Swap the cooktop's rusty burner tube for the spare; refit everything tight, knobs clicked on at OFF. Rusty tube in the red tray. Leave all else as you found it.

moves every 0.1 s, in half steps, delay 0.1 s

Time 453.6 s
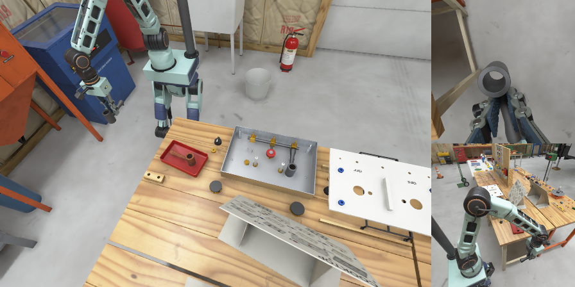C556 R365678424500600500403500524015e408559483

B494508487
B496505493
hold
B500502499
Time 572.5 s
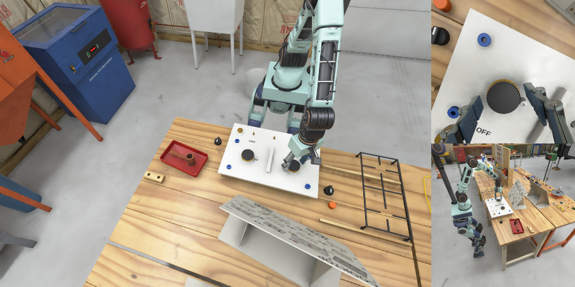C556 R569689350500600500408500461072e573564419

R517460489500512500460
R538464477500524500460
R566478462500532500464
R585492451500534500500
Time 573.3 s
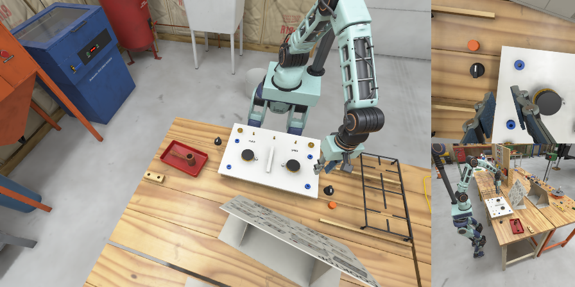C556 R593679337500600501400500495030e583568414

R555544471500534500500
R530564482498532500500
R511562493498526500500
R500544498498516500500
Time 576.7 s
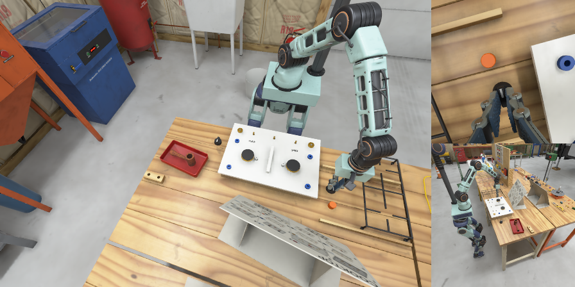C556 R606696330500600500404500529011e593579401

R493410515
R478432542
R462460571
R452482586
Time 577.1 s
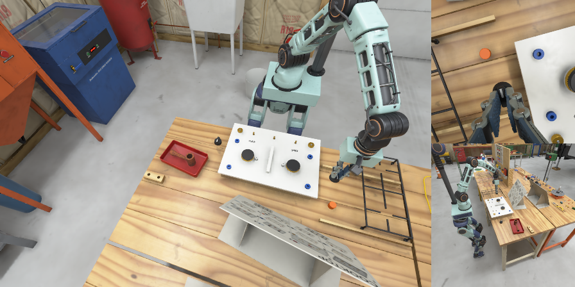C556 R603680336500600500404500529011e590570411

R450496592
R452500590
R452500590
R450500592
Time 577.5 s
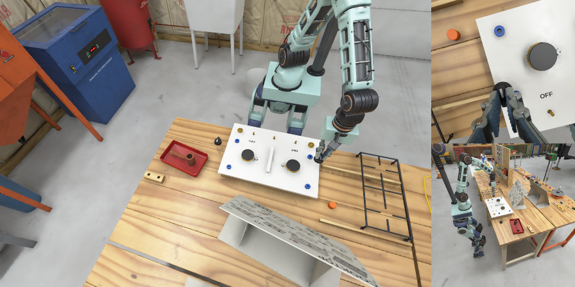C556 R592679356500600499404500529011e585560427

R452502592502500498500
R454504588
R459506579
R471518554
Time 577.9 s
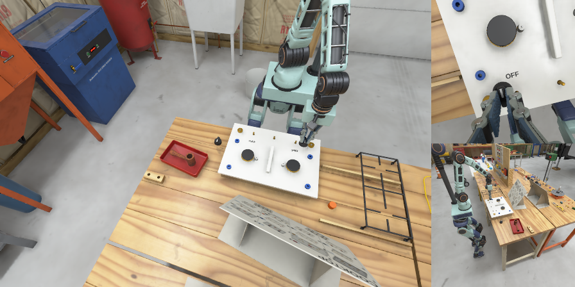C556 R581679376501600499404501529011e580555444

R486528525
R495520508
hold
R500500500
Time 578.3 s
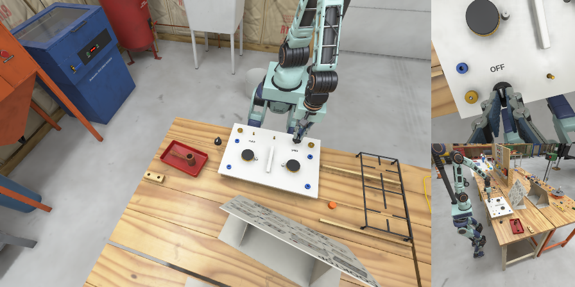C556 R578683381500600500404500529011e579554447

hold
R500500498500500500494
R500504500500500500494
R500508500500500500494
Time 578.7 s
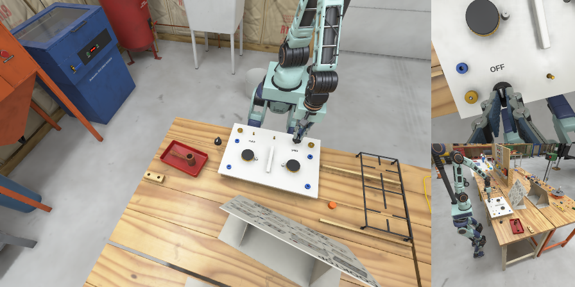C556 R579683381500600500404500529011e579554446

R500512500
R500512500
R500510500
R500510500
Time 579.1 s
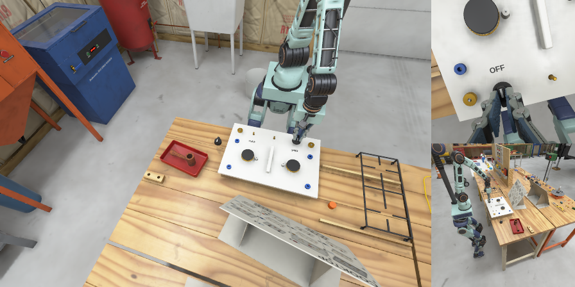C556 R578686381500600500404500529011e579554445

R500512500
R500512500
R500510500
R500510500
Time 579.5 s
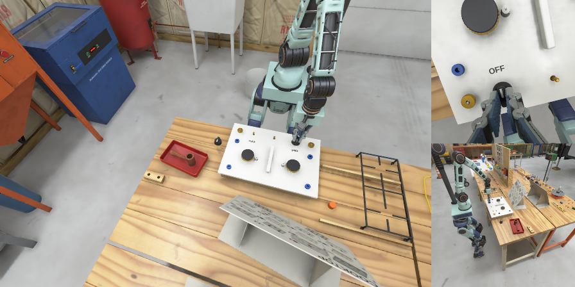C556 R578688381500600500404500529011e579555443

R500510500
R500512500
R500518500
R500520500
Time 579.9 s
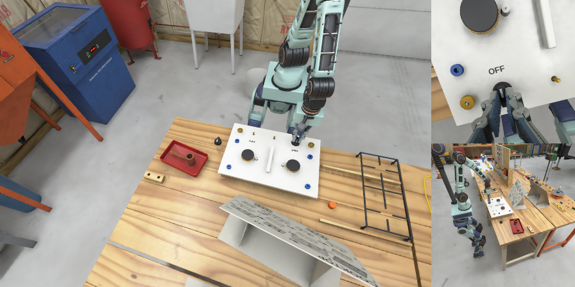C556 R579689381500600500404500529011e579555442

R500520498
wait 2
R500514498
R500510498
R500504498
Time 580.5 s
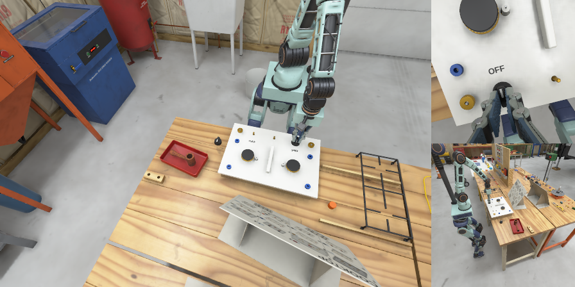C556 R579689381500600500404500529011e580555441

R500500498
R500498498
hold
hold
R500498498500500500519
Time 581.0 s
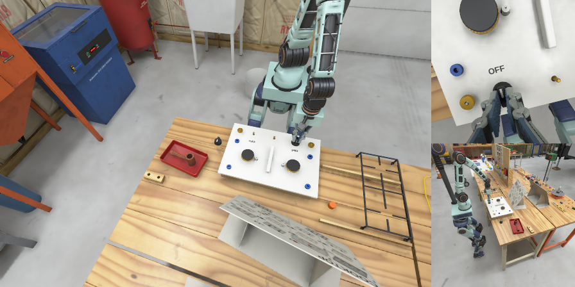C556 R579689381500600500404500529011e579555442

hold
hold
hold
hold
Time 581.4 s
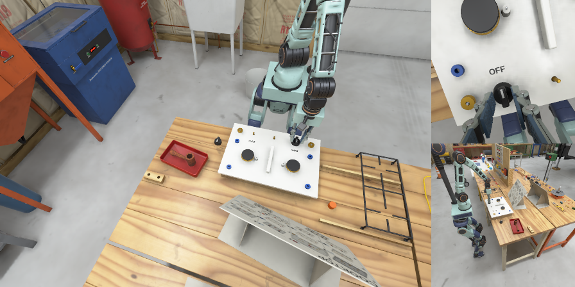C556 R579689381500600500404500529030e579555442

hold
R500488502
R500466502
R486452503
R457454506
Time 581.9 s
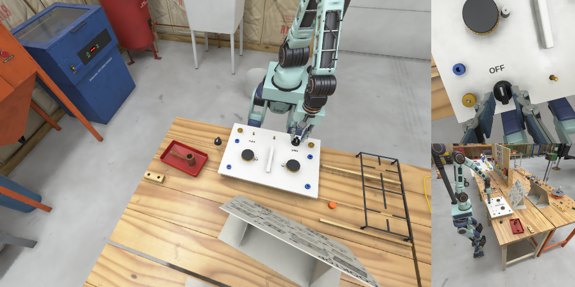C556 R579686381500600500404500529030e579554445

R429470510
R411488512
R402498514
R398500513
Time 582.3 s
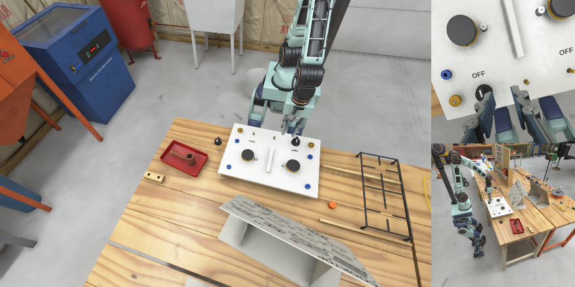C556 R564678384500600500404500529030e577553451

R398500515
R398502515
R396500515
R398500515
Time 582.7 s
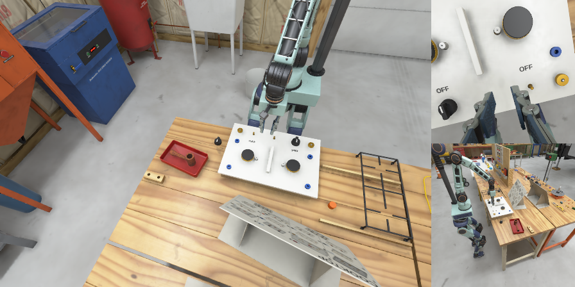C556 R542678387501600500404501529030e573554449

R398500515
R398502513
R398500513
R398500513
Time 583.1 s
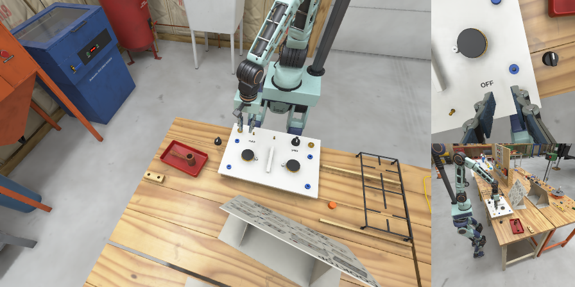C556 R519679391500600500404500529030e567556442

R398504515
R398510515
R419530513e456528456
R449562508
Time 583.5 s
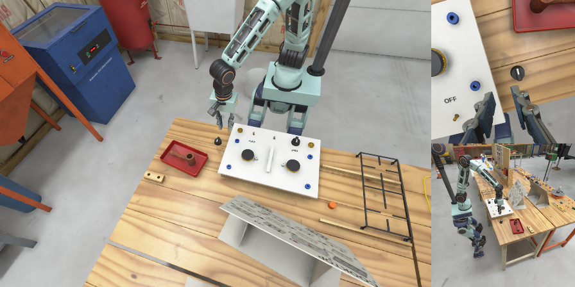C556 R497679394500600500404500529030e557560434

R476572502
R492556501
R500534500
hold
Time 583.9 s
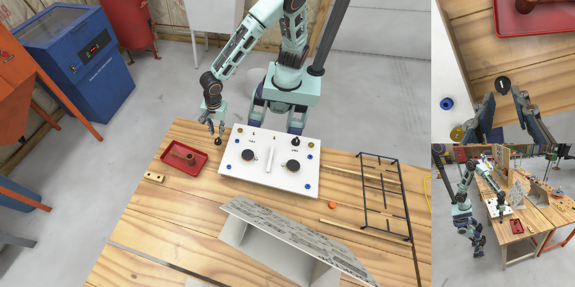C556 R489693395500600500404500529030e549566426

R502502500
hold
hold
R500514500
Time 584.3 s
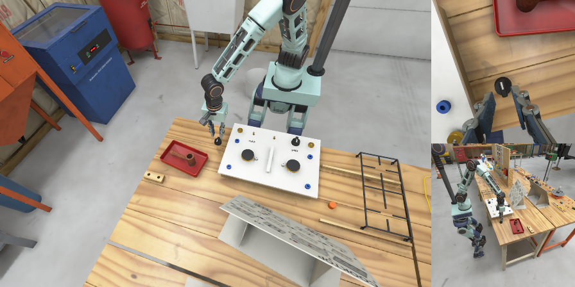C556 R490694395500600500404500529030e549566425

R500530500
R500538500
R500538500
R502530500
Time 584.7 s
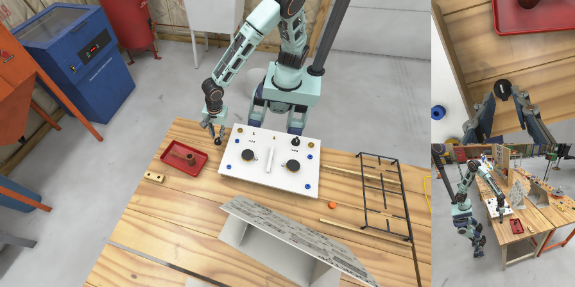C556 R489700395500600500404500529030e547569423

R500518500
R500508500
hold
hold
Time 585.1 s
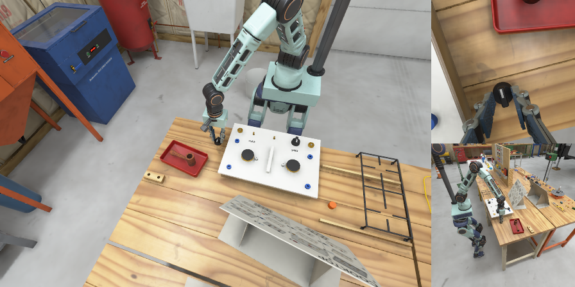C556 R490704395500600500404500529030e545570421

R500500500500500500479
hold
hold
hold
hold
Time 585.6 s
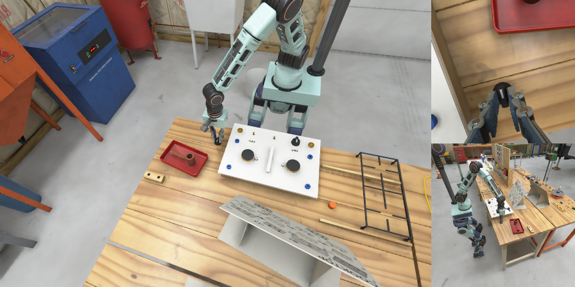C556 R490704395500600500404500529012e545571421

hold
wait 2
R500488500
R500474500
R500452500
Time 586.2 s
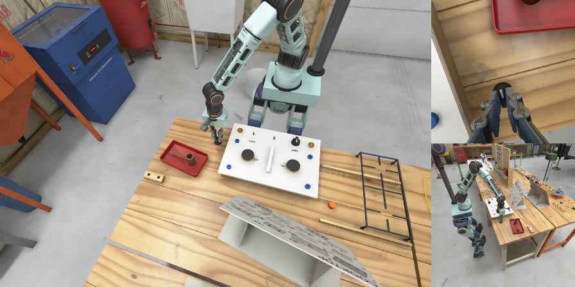C556 R490703395500600500404500529011e545570422

R502432500
R504416500
R512416501500500498500
R540432499
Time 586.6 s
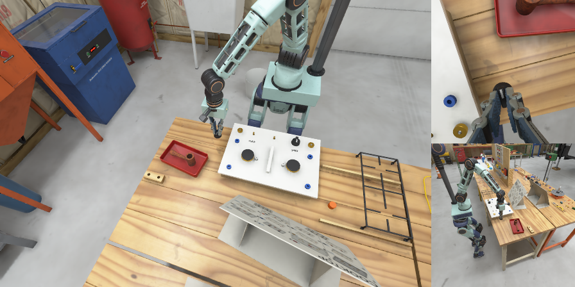C556 R490687395499600500404499529011e551564428

R572456500
R592480500
R596494500
R596500500
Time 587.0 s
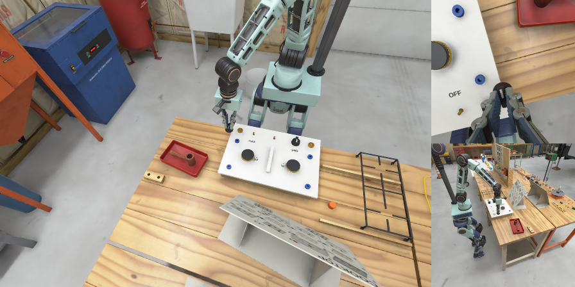C556 R506679395499600500404500529011e562558438

R596502502
R592506502
R580510501
R552518499
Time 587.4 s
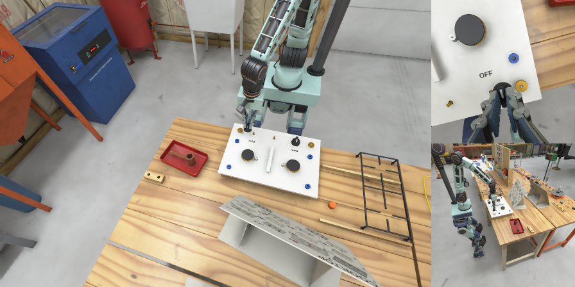C556 R527679395499600500404499529011e570554448

R524526500
R508520501
hold
hold
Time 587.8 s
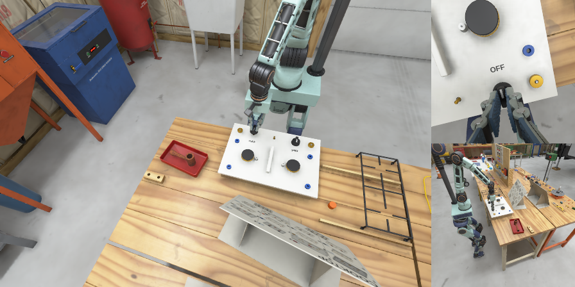C556 R532684395500600500404500529011e571554448

hold
R500500498500502500494
R500504500500502500494
R500510500500500500494
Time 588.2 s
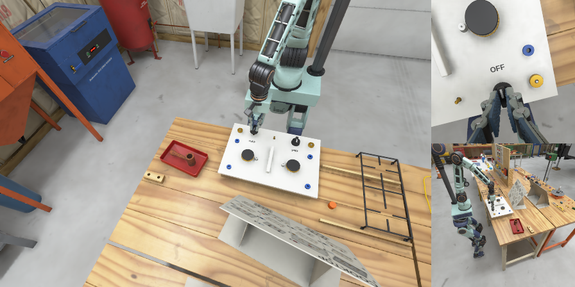C556 R532684395500600500405500530011e571554448

R500512500
R500510500
R500510500
R500510500
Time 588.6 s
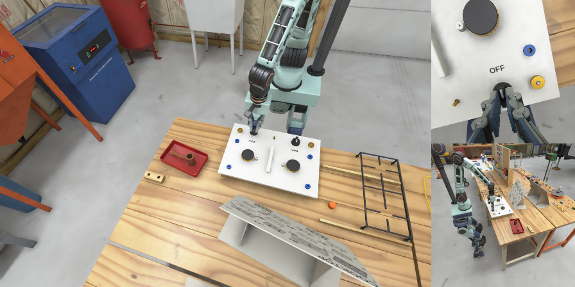C556 R532686395500600500404500530011e570555446

R500512500
R500510500
R500512500
R500510500
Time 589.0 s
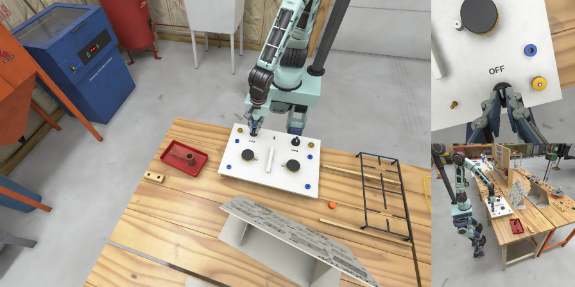C556 R532688395500600500404500530011e570555444

R500510500
R500512500
R500516500
R500520500
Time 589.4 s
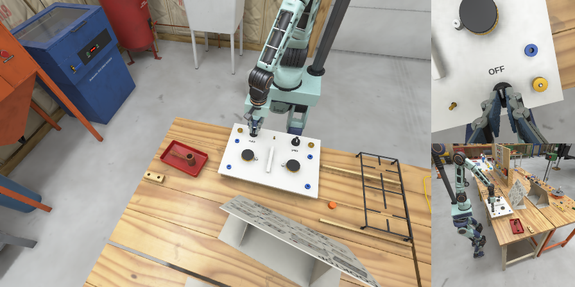C556 R532689395500600500404500529011e569555443

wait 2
R500514498
R500508498
R500502498
R500498498
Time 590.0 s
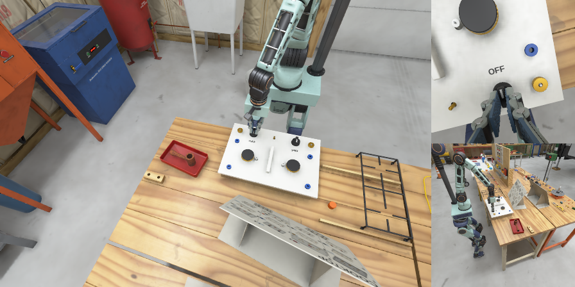C556 R532689395500600500404500530011e569555443

hold
hold
R500498498500500500519
hold
hold
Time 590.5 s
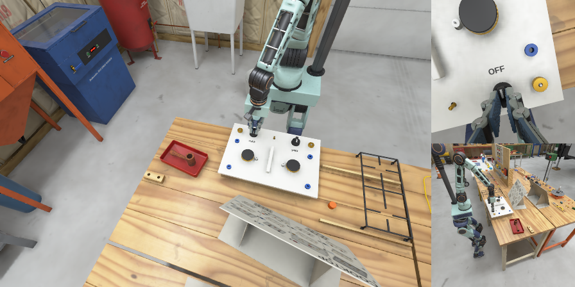C556 R532689395500600500404500530012e570555443

hold
hold
hold
R500486500
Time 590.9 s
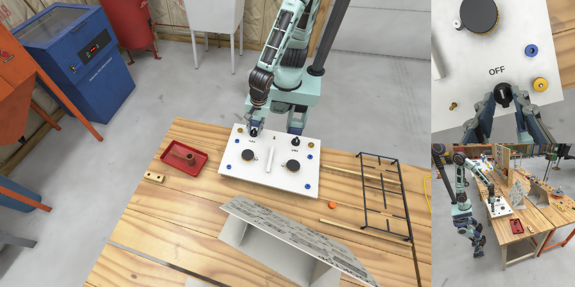C556 R532689395500600500404500529030e570555443

R500464500
R509452489500500500512
R527456468
R545470448
